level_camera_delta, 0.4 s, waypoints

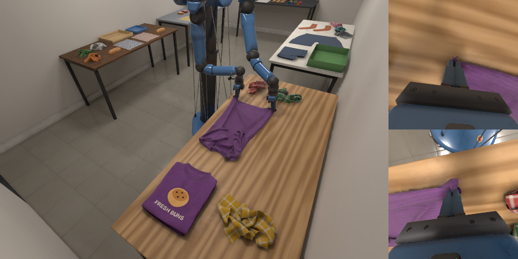R 324 942 1400, 0 100 0, 55 0 84, 4. L 578 951 1226, 20 97 -12, -54 1 -84, 4. Base. Camera 1798, -3 68 73, 100 4 0

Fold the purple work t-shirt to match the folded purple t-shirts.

R497499502500500500502 L500500500500500500498 B500500500
